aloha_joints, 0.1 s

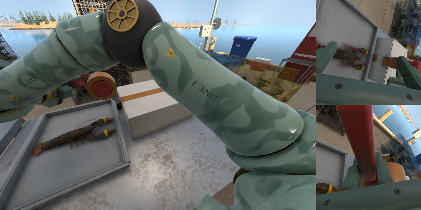R joints 141 -12 -129 71 -147 110 20, 701 -52 1031, 76 -60 -27, -12 -54 83, 24. L joints 121 33 -90 50 -70 78 -8, 750 185 1037, 35 -71 -61, -14 -69 72, 110. Torso joints 161. Base. Head -40 38. Camera 219 -54 1204, 60 -51 -61, -64 -77 0
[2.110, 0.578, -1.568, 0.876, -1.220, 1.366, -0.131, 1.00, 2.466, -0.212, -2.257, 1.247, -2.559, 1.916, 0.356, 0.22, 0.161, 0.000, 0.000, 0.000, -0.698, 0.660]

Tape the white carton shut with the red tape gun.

[2.110, 0.583, -1.568, 0.886, -1.223, 1.360, -0.123, 1.00, 2.436, -0.248, -2.302, 1.239, -2.574, 1.927, 0.347, 0.00, 0.161, 0.000, 0.000, 0.000, -0.698, 0.660]
